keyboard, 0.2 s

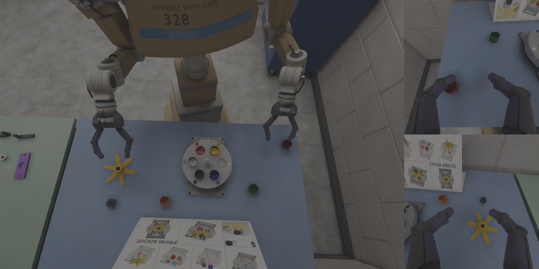R -296 639 168, 1 62 -79, -100 0 -2, 69, tips 0 -43 146, 0 42 147. L 304 738 262, -2 70 -71, -100 0 3, 64, tips 0 41 146, 0 -40 147. Base. Camera 1630, 0 94 35, 100 0 0

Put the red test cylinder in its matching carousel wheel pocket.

L> d35 f7 w12 q3
